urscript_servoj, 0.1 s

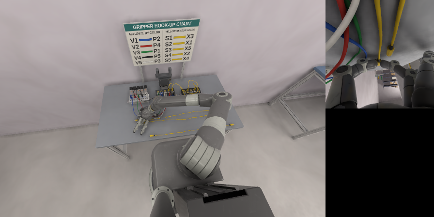R joints 48 103 65 116 103 -40 75, 457 287 867, -7 69 -73, -99 5 14, 5, tips 0 -18 158, 30 118 163, 0 11 160, -30 114 166. Torso joints 910. Base. Camera 8 147 1763, 51 -8 -86, -15 -99 0
servoj([0.8302, 1.7900, 1.1275, 2.0161, 1.8033, -0.7050, 1.3033])
rq_move(246)
set_thumb([0.000, -0.018, 0.158])
set_index([0.030, 0.118, 0.163])
set_middle([0.000, 0.011, 0.160])
set_ring([-0.030, 0.114, 0.166])
set_torso([0.910])
set_base([0.000, 0.000, 0.0000])

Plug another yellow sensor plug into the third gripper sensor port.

servoj([0.8310, 1.7260, 1.1338, 2.0899, 1.7703, -0.7103, 1.3833])
rq_move(255)
set_thumb([0.000, -0.010, 0.154])
set_index([0.030, 0.114, 0.166])
set_middle([0.000, -0.002, 0.153])
set_ring([-0.030, 0.108, 0.170])
set_base([0.000, 0.000, -0.0002])
